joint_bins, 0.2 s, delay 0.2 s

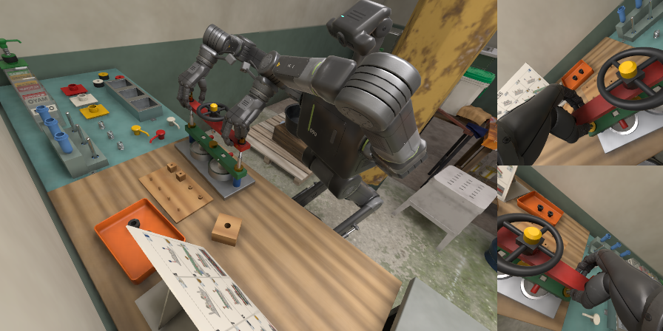R joints 120 73 -88 119 -93 77 -146, 461 -290 200, -2 0 -100, 97 24 -2, 30, tips 15 23 124, 23 68 125, 6 68 125, -10 43 56, -22 42 51. L joints 138 4 -100 108 93 -87 114, 404 -62 199, -2 -1 -100, -97 -24 2, 30, tips 15 -24 124, 23 -69 125, 7 -69 125, -10 -43 56, -22 -42 51. Torso joints 190. Base. Camera 675 439 605, -41 -62 -67, -88 45 13

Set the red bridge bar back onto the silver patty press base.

125 129 127 130 125 125 130 40 128 128 128 128 128 128 128 128 128 128 128 128 128 128 128 126 127 126 130 125 129 129 41 128 128 128 128 128 128 128 128 128 128 128 128 128 128 128 128 128 128 128
